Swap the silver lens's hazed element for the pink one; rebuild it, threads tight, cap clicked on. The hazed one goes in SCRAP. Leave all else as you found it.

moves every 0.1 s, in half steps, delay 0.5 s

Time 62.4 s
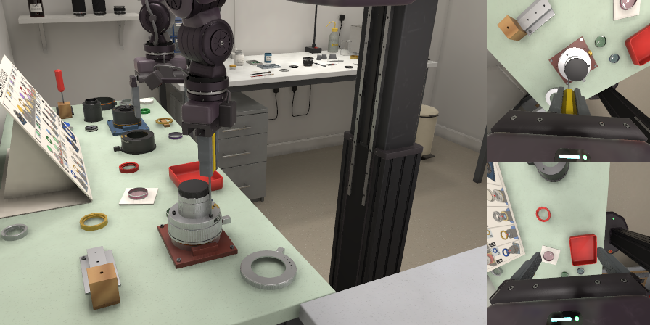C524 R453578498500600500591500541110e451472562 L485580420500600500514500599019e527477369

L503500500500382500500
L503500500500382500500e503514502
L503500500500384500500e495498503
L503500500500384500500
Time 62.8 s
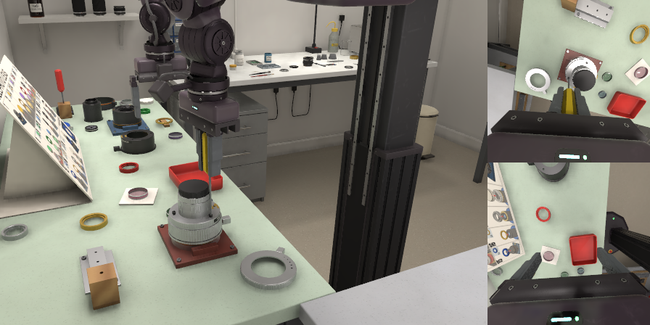C524 R453578498500600500591500541110e451472562 L485580420500600500431500572019e529481368

L503500500498384499500e495500503
L503500500498384499500e492496504
L503500500500384500500
L503500500499384502500e498504503
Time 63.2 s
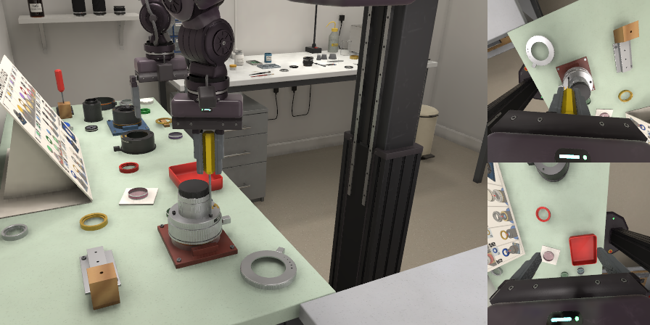C524 R453578498500600500591500541110e451472562 L485579420500600501400500490019e531485368

L503500500500382500500e495498503
L503500500500390500500
L503502500500434500500
L503502500500478500500
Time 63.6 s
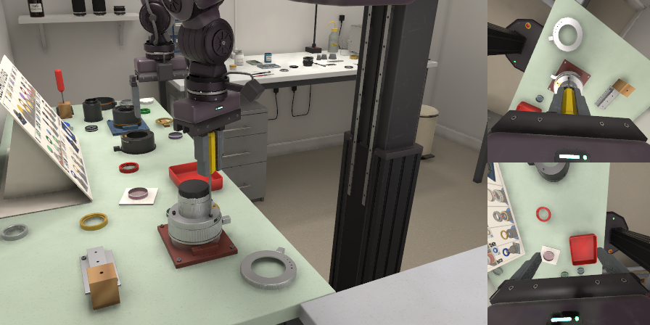C524 R453578498500600500591500541110e451472562 L485579420500600500445501416019e530484368

hold
hold
L503490500497504500500
L503480500497516500500
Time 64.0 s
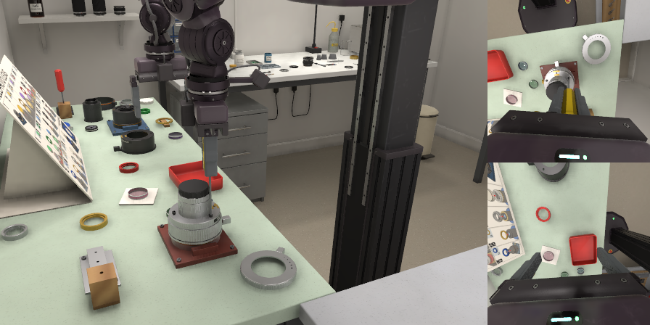C524 R453578498500600500591500541110e451472562 L485579420500600500529500404019e531485368

L502482501500556500500e487470500
L502494501501596498500e482456501
L503498500500614500500
L503498500500616500500
